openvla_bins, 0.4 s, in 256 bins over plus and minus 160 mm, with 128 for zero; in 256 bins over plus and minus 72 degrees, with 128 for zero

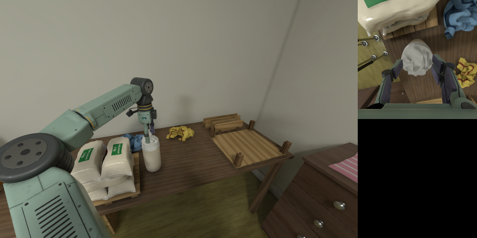R -150 82 626, 0 88 48, -5 -48 88, 69. Base. Camera 598, 0 -88 -48

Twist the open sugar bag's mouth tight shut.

128 124 126 128 128 128 88 128 128 128
